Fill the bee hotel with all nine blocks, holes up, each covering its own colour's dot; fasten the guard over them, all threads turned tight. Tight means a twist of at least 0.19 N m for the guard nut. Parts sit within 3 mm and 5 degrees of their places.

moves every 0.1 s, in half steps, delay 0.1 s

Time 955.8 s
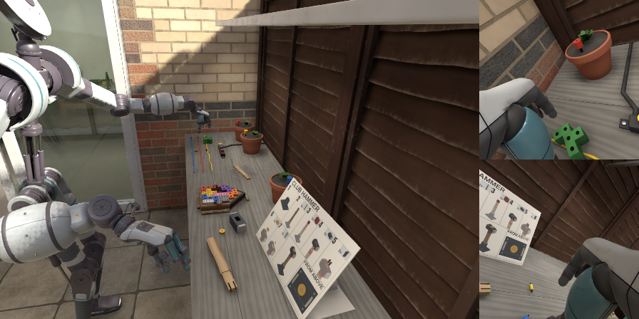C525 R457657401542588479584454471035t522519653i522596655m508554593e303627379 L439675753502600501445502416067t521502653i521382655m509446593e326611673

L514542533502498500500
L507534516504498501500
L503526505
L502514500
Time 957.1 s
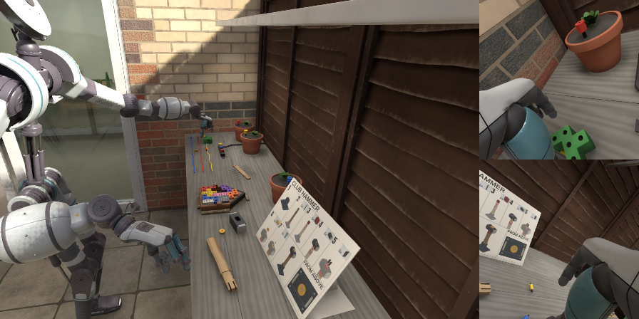C525 R457657401542588480584454471035t522519653i522596655m508554593e303627379 L441687759501600501445502416065t521500653i521383655m509446593e335611669

L499540504i500503500
L500536502t500497500i500501500m500500499
L500526500t500493500i500505500m500500497
L498516500t500501500i500501500m499500500
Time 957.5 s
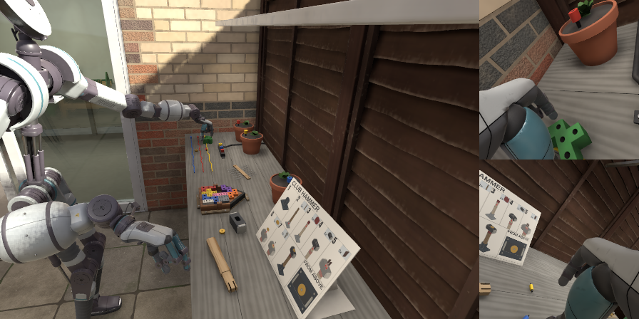C525 R457657401542588480584454471035t522519653i522596655m508554593e303627379 L441694760501600501444501417058t521495653i521387655m509446592e340611667

Lm500500501
hold
Lt500501500
Lt500497500i500501500
Lt500496500i500503500
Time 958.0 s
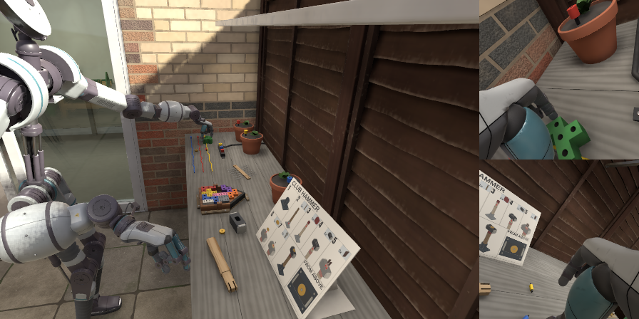C525 R457657401542588480584454471035t522519653i522596655m508554593e303627379 L441695760501600502444502417056t521494653i521389655m509446593e340611667

Lt500496500
Lt500496500i500503500
Lt500496500i500503500
Lt500496500
Lt500496500i500503500
Lt500496500i500503500
Lt500496500
Lt500499500i500501500
Lt500494500i500506500m500500498
Lt501489500i501511500m500501496
Lt500488500i501512500
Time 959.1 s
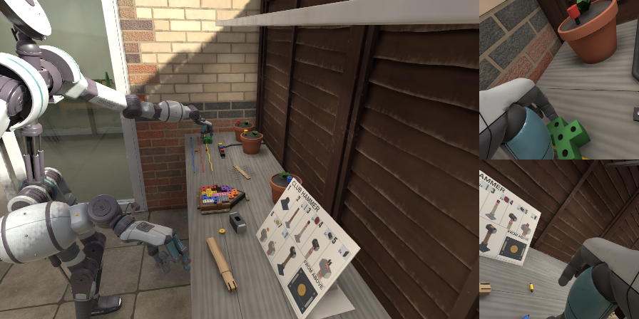C525 R457657401542588480584454471035t522519653i522596655m508554593e303627379 L440695760501600502444502417047t521488653i521394655m509446591e340611667

Lt500487499i501513499m500500496
Lm500500496
Lt501487499m500500496
Lm500500496
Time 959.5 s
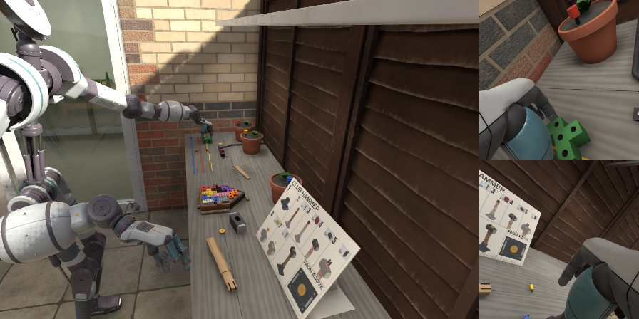C525 R457657401542588480584454471035t522519653i522596655m508554593e303627379 L440695760501600501444502417046t521487653i521395654m509446586e340611667

L500494500
L500482500m500500496
L498460498
L498436498
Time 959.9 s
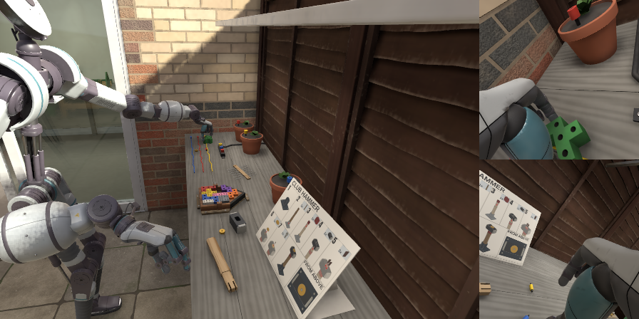C525 R457657401542588480584454471035t522519653i522596655m508554593e303627379 L441692760501600502444502417046t521487653i521395654m509446581e337611668

L507420487500502500500m500499498e462486525
L520410469500508498500e464484525
L537414446500514498500e468490518
L547428428501520496500
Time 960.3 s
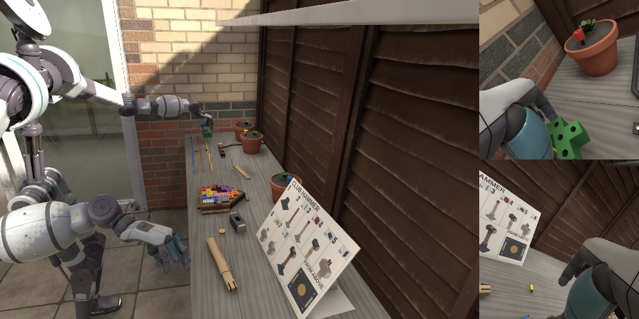C525 R457657402542588480584453471035t522519653i522596655m508554593e303627379 L443676756502600502441503419046t521487653i521395654m509445579e329609673

L551446417503528496500
L552458415503534495500
L550470414503536495500
L548480412504536493500
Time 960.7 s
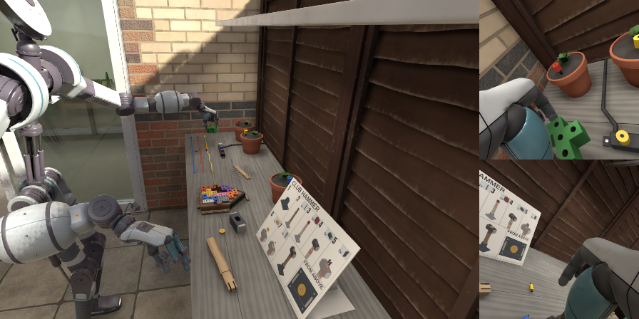C525 R457657401542588480584454471035t522519653i522596655m508554593e303627379 L453665739505600505427507432046t521487653i521395654m509445579e326611673

L546486411505536493500
L545494409507536493500
L545498407507538493500
L541500406507538493500e497508495
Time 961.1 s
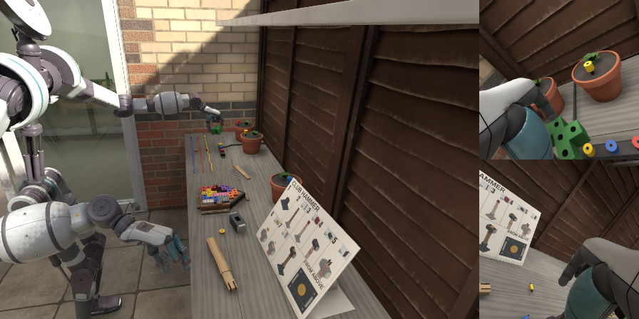C525 R457657401542588480584454471035t522519653i522596655m508554593e303627379 L463662721511599508413513453046t521487653i521395654m509445579e324613672

L539500406507536493500e497506495
L535502405507536493500
L533504405507536495500
L533502405509536496500
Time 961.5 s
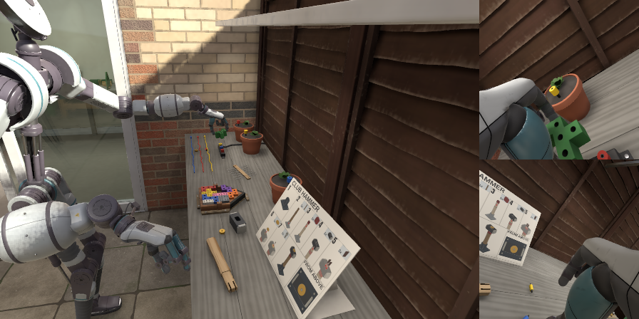C525 R457657401542588480584454471035t522519653i522596655m508554593e303627379 L471663702517598511404519478046t521487653i521395654m509445579e324615671

L534498403509536498500
L530500400508536500500
L526500401508536500500
L524502401508536502500
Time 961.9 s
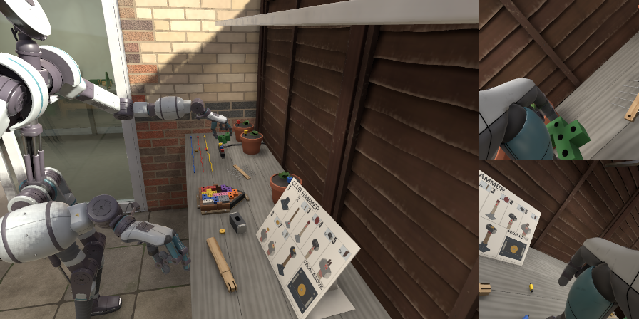C525 R457657401542588480584454471035t522519653i522596655m508554593e303627379 L477663682521597513402521504046t522487653i521395654m509445579e328616669

L522500400507536504500
L521498398505536505500
L519500398505536505500
L516500399505534507500
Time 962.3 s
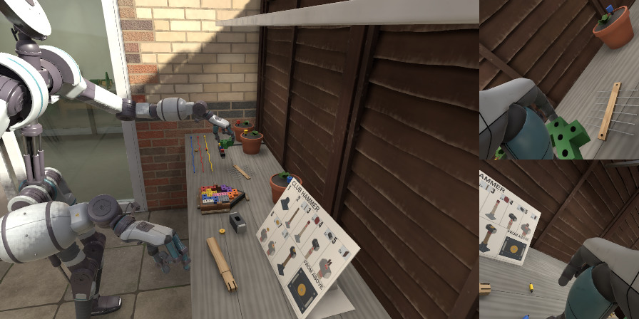C525 R457657401542588480584454471035t522519653i522596655m508554593e303627379 L482663661522597512406518530046t522487653i521395654m509445579e334617666

L512500398504534509500
L510498398502536511500
L508498400502536511500
L508500400502536513500
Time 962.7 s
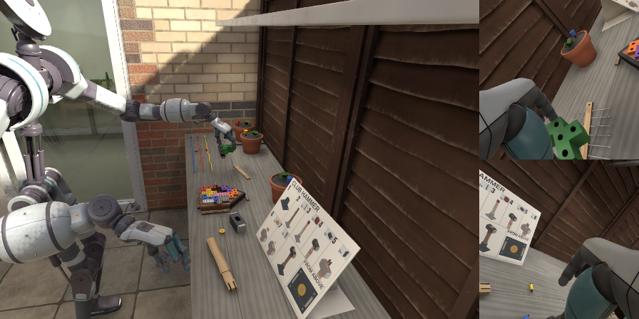C525 R457657401542588480584454471035t522519653i522596655m508554593e303627379 L484663640520598510416511553046t522487653i521395654m509445579e342617662

L504500401500536512500e550492475
L504498401500534512500
L499500402500534512500
L497500402498536512500
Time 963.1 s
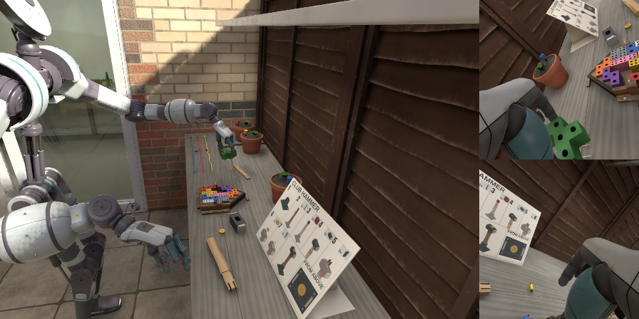C525 R457657401542588479584454471035t522519653i522596655m508554593e303627379 L485663620514599507431504572046t522487653i521395654m509445579e352616656

L495500401496536511500
L493500401498536512500
L491506400498536512500
L489510402496536509500
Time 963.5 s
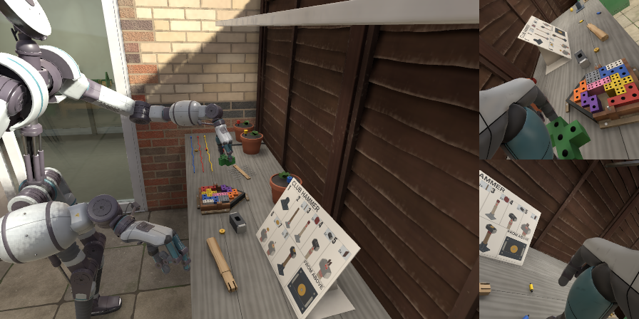C525 R457657401542588479584454471035t522519653i522596655m508554593e303627379 L483663599508600503452501587046t522487653i521395654m509445579e362616647

L487520402496534509500
L485528401496530507500
L484538407496526507500
L484546419499518506500
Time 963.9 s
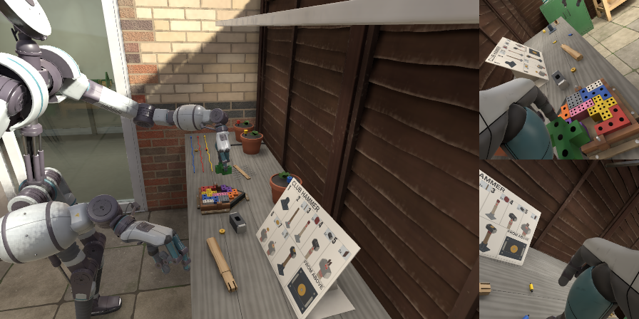C525 R457657401542588480584454471035t522519653i522596655m508554593e303627379 L480668579503600500473501596046t522487653i521395654m509445579e370619636

L488548440499512504500t500487499m500499500e511514467
L490546459
L494538478498504500500
L496530489
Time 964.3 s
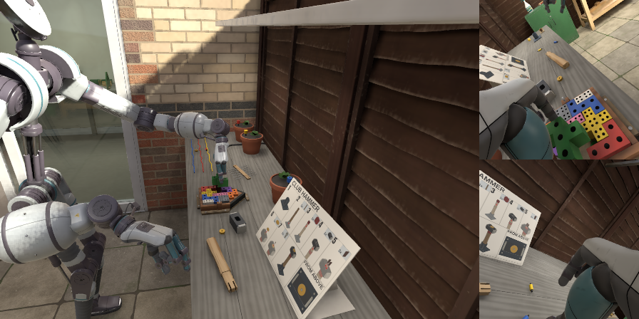C525 R457657401542588480584454471035t522519653i522596655m508554593e303627379 L477677567500600499481501598047t521487653i521395654m509444579e371622631

L500516498
L500506500
hold
hold
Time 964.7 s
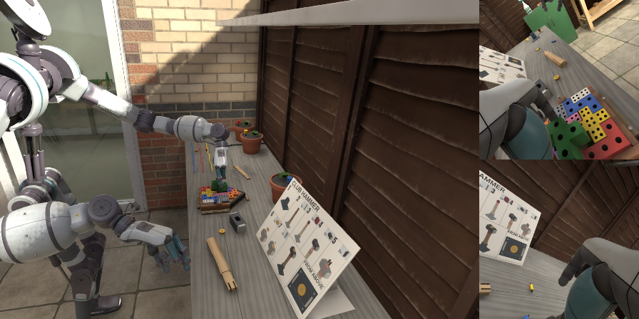C525 R457657401542588480584454471035t522519653i522596655m508554593e303627379 L477680567501600498481502598047t521487653i521395654m509444579e371622630

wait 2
L500502502
L499506504
L497508504500498502500
L498506502
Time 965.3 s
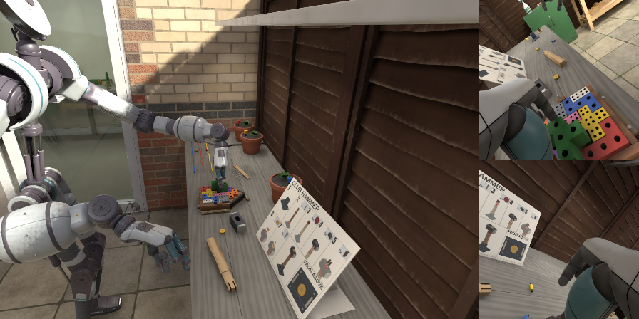C525 R457657401542588480584454471035t522519653i522596655m508554593e303627379 L477681567500600498481502598047t521487653i521395654m509444579e371623630

L500504502500500500500
L500504500
L500506500
L500506500
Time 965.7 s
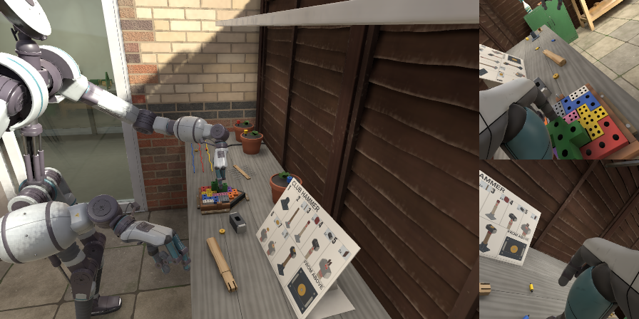C525 R457657401542588480584454471035t522519653i522596655m508554593e303627379 L477682567500600498481502598047t521487653i521395654m509444579e371623630

L500508500
L500508500
L500510500
L500508500
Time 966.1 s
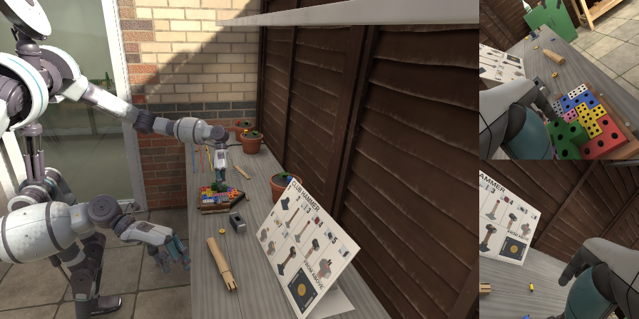C525 R457657401542588480584454471035t522519653i522596655m508554593e303627379 L477684568500600498481502598047t521487653i521395654m509444579e370624629

L500506500
L500504500
L500504500
L500506498
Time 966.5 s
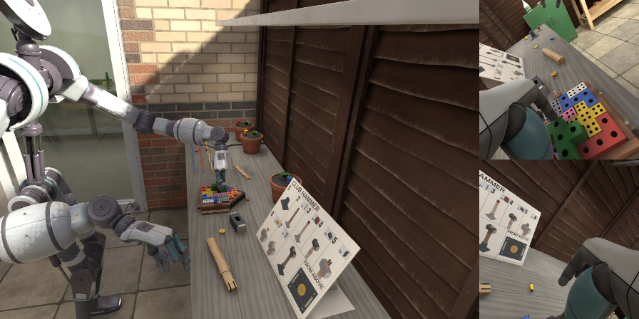C525 R457657401542588480584454471035t522519653i522596655m508554593e303627379 L477685568500600498481502598047t521487653i521395654m509444579e370624629

L500508500
L500508500
L500508500
hold
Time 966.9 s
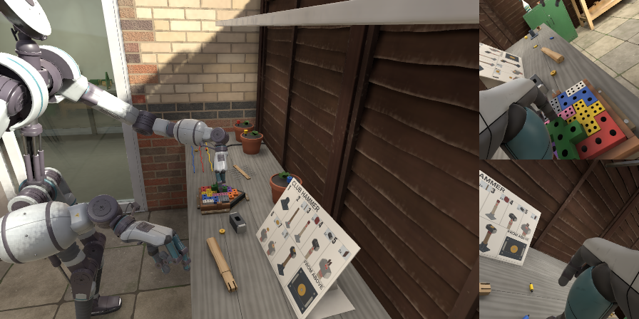C525 R457657401542588480584454471035t522519653i522596655m508554593e303627379 L477687567500600498481502598047t521487653i521395654m509444579e370625628

L500502500
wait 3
Lt500490499i501510500
Lt500497500i500503500
Lt500501500i500499500
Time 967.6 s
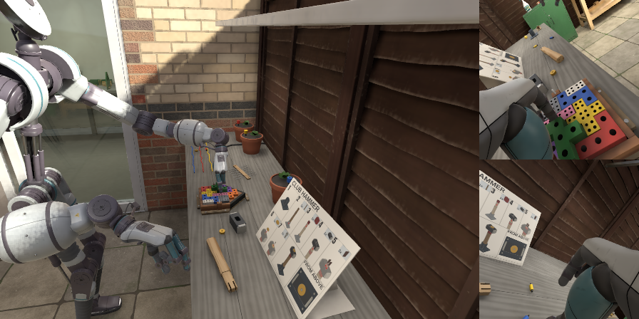C525 R457657401542588480584454471035t522519653i522596655m508554593e303627379 L477688567500600498481502598048t521487653i521395654m509444579e370625628

hold
Li500499500
Lt500501500
Lt500504500i500497500m500500501
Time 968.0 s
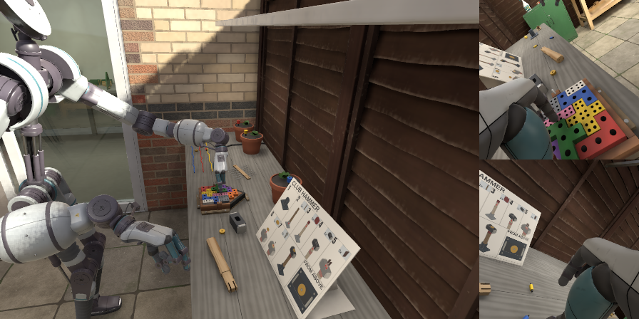C525 R457657401542588480584454471035t522519653i522596655m508554593e303627379 L477687567500600498481502598049t521489653i521393654m509444579e370625628

Lt500505500m500501506
Li500499500m500500507
Lm500500507
Lm500500507
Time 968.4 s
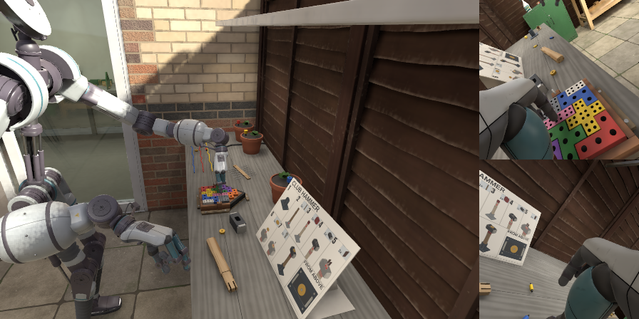C525 R457657401542588480584454471035t522519653i522596655m508554593e303627379 L477687567500600498481502598055t521493653i521391654m509445586e370625628

Lm500501506
Lm500501504
hold
Lm500500501
L500498500
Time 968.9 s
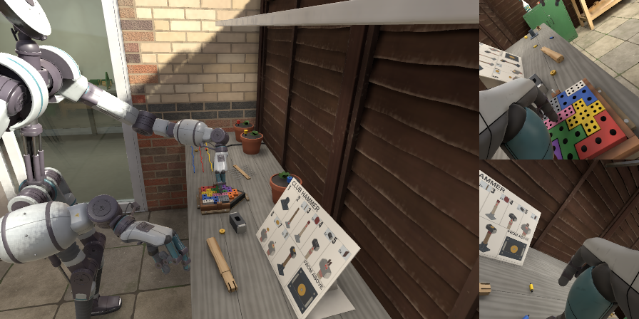C525 R457657401542588480584454471035t522519653i522596655m508554593e303627379 L477687567500600498481502598054t521493653i521391654m509446592e370625628

L500486500
L500472500
L500456500
L500448500
L500456500
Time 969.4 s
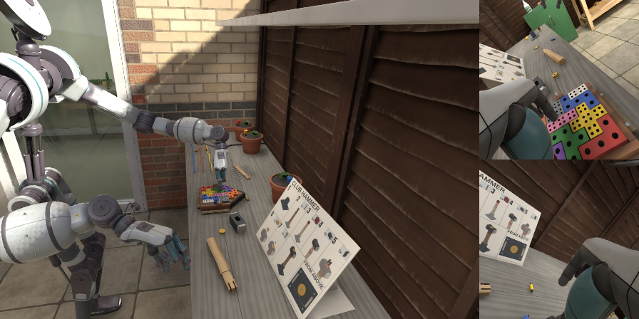C525 R457657401542588480584454471035t522519653i522596655m508554593e303627379 L477681567500600498481502598054t521493653i521391654m509446593e371623630

L500470500
L500488500
hold
hold
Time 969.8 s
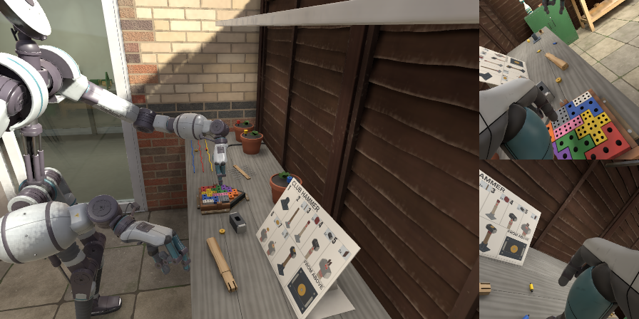C525 R457657401542588480584454471035t522519653i522596655m508554593e303627379 L477676567500600498481502598054t521493653i521391654m509446593e371622631

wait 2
Lt500502500i500497500
Lt500508501i500490501
Lt500515500i500484500
Lt501516498i501485498
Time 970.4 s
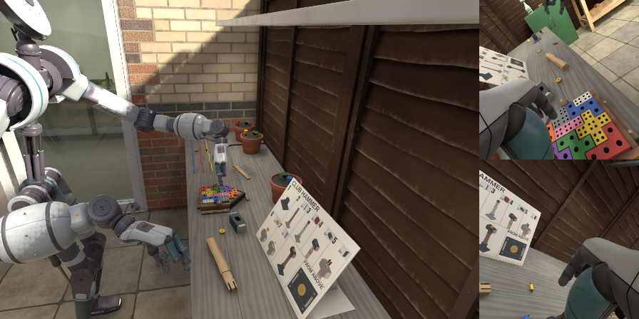C525 R457657401542588480584454471035t522519653i522596655m508554593e303627379 L477676567500600498481502598069t521502654i521380655m509446593e371622631

Lt501512498i501491498
hold
hold
hold
L509496504t500493502i500501501
